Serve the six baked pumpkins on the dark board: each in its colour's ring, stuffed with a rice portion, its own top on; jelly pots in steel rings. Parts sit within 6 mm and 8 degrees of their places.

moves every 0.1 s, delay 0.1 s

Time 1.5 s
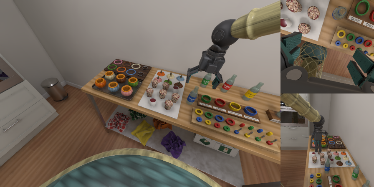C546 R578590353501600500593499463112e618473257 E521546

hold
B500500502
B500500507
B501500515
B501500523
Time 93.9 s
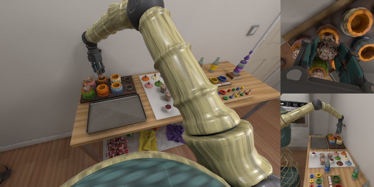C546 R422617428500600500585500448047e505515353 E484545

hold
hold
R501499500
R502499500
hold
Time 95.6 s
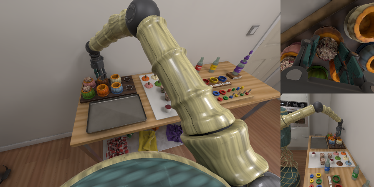C546 R422631428500600500585500448060e503521356 E484545

hold
hold
hold
R500491500
R502483499e506491498
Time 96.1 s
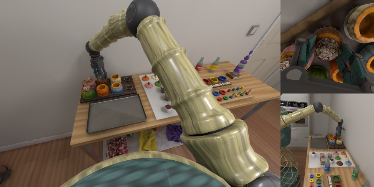C546 R422631428500600500585500448061e503520355 E484545

R512481495e514483498
R525486491500500500506e522476496
R538492487e531471495
R548497484e537470495
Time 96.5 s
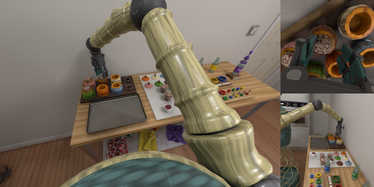C546 R430624426500600500585500448066e512511354 E484545

R553499483e539471494
R553500483e539474493
R552501482e538477493
R552501482e538478492
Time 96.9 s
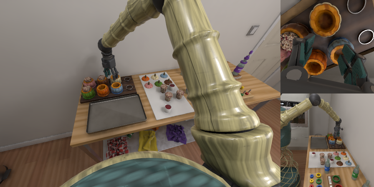C546 R452624418499600500585501448067e529499351 E484545

R553500483e538480491
R553500483500500499500e537481490
R552501482e537483489
R552501483e537484489
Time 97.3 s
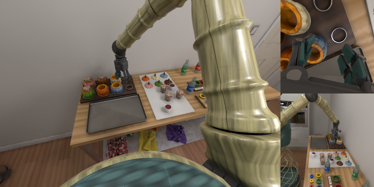C546 R475625410499600501585501448067e545490346 E484545

R552501483e537486488
R553500483e537487487
R553500482e537488485
R552500483e536489485
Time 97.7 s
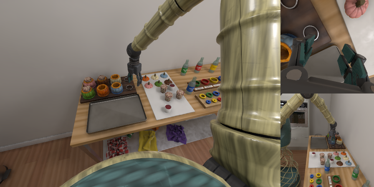C546 R498625403499600501585501448067e562484340 E484545

R552501483e536491484
R552501483e536492483
R553500483e536492482
R552500483e536493481
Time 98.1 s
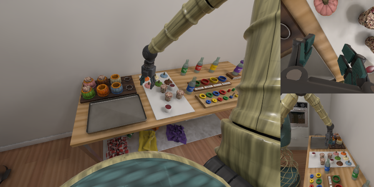C546 R520626395499600500585501448067e579481332 E484545

R552501483e536495480
R552501483e535496479
R549503484e532498481
R543507486e527500485
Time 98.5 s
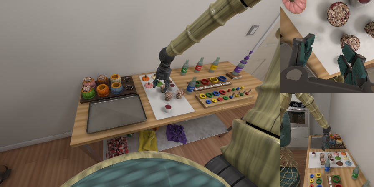C546 R543626387499600500585501448067e595479323 E484545

R529511491e515503494
R515513496e503503502
R505509499e497502504
R501502500e498500502
